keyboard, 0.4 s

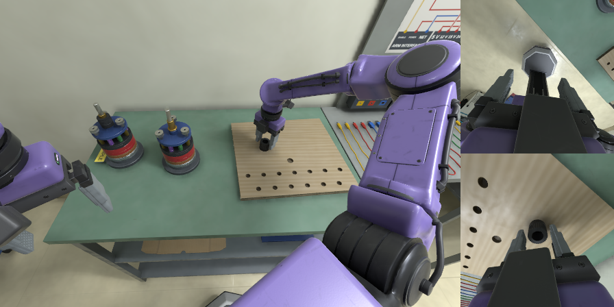R 133 538 534, 0 100 0, -72 0 69, 51. L -239 284 120, 0 100 0, 82 0 57, 94. Base. Head -34 49. Camera 591, 0 75 66, 100 0 0

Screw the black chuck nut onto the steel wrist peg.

R> x22
